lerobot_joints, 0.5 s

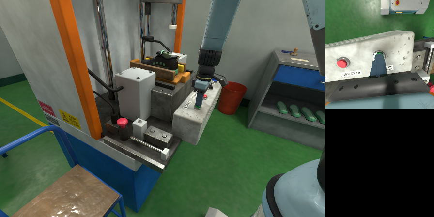R joints 11 31 -27 127 30 28 -72, 569 -281 813, 0 0 -100, -17 99 0, 0. Camera 346 310 1173, 50 -67 -55, -78 -62 5
{"j1.pos": 11.4, "j2.pos": 30.6, "j3.pos": -27.4, "j4.pos": 127.3, "j5.pos": 29.6, "j6.pos": 28.1, "j7.pos": -72.0, "grip.pos": 0}

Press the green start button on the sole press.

{"j1.pos": 6.3, "j2.pos": 21.9, "j3.pos": -34.4, "j4.pos": 127.0, "j5.pos": 20.7, "j6.pos": 36.4, "j7.pos": -65.4, "grip.pos": 61}
